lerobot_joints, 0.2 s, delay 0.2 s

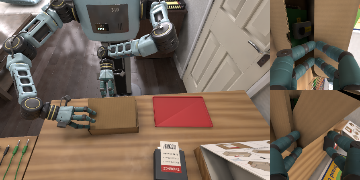R joints 70 41 -83 69 136 -61 -84, 557 -96 912, -1 83 -56, 0 56 83, 49, tips 18 -35 132, 19 30 131, -19 31 131, -19 -35 132. L joints 92 6 -117 118 28 -96 -57, 447 -23 923, 85 1 -53, 53 0 85, 0, tips 19 8 130, 19 -5 129, -19 -7 130, -19 6 130. Torso joints 685. Base. Camera 836 86 1478, -61 4 -79, 6 100 0
{"right_j1.pos": 70.1, "right_j2.pos": 40.9, "right_j3.pos": -83.2, "right_j4.pos": 68.8, "right_j5.pos": 135.6, "right_j6.pos": -60.9, "right_j7.pos": -83.7, "right_grip.pos": 44, "right_thumb_x.pos": 18.5, "right_thumb_y.pos": -34.7, "right_thumb_z.pos": 131.7, "right_index_x.pos": 18.6, "right_index_y.pos": 30.3, "right_index_z.pos": 131.0, "right_middle_x.pos": -18.6, "right_middle_y.pos": 30.5, "right_middle_z.pos": 130.9, "right_ring_x.pos": -18.6, "right_ring_y.pos": -34.5, "right_ring_z.pos": 131.6, "left_j1.pos": 91.8, "left_j2.pos": 5.8, "left_j3.pos": -116.7, "left_j4.pos": 117.7, "left_j5.pos": 27.5, "left_j6.pos": -95.9, "left_j7.pos": -56.9, "left_grip.pos": 0, "left_thumb_x.pos": 18.6, "left_thumb_y.pos": 7.8, "left_thumb_z.pos": 129.8, "left_index_x.pos": 18.6, "left_index_y.pos": -5.5, "left_index_z.pos": 129.4, "left_middle_x.pos": -18.6, "left_middle_y.pos": -7.0, "left_middle_z.pos": 130.2, "left_ring_x.pos": -18.6, "left_ring_y.pos": 6.2, "left_ring_z.pos": 129.7, "t1.pos": 685.0, "forward.pos": 0.0, "left.pos": 0.0, "turn_left.pos": 0.0}

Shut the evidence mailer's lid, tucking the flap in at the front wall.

{"right_j1.pos": 68.4, "right_j2.pos": 40.3, "right_j3.pos": -83.0, "right_j4.pos": 67.6, "right_j5.pos": 135.3, "right_j6.pos": -60.4, "right_j7.pos": -85.4, "right_grip.pos": 21, "right_thumb_x.pos": 18.6, "right_thumb_y.pos": -25.6, "right_thumb_z.pos": 130.4, "right_index_x.pos": 18.6, "right_index_y.pos": 19.3, "right_index_z.pos": 129.5, "right_middle_x.pos": -18.6, "right_middle_y.pos": 19.9, "right_middle_z.pos": 129.6, "right_ring_x.pos": -18.6, "right_ring_y.pos": -22.8, "right_ring_z.pos": 129.8, "left_j1.pos": 91.9, "left_j2.pos": 6.2, "left_j3.pos": -116.8, "left_j4.pos": 117.7, "left_j5.pos": 27.4, "left_j6.pos": -95.6, "left_j7.pos": -57.1, "left_grip.pos": 0, "left_thumb_x.pos": 18.6, "left_thumb_y.pos": 0.0, "left_thumb_z.pos": 127.4, "left_index_x.pos": 18.6, "left_index_y.pos": 5.0, "left_index_z.pos": 124.9, "left_middle_x.pos": -18.6, "left_middle_y.pos": 5.5, "left_middle_z.pos": 124.6, "left_ring_x.pos": -18.6, "left_ring_y.pos": -5.6, "left_ring_z.pos": 124.9, "t1.pos": 684.7, "forward.pos": 0.1, "left.pos": 0.0, "turn_left.pos": 0.0}
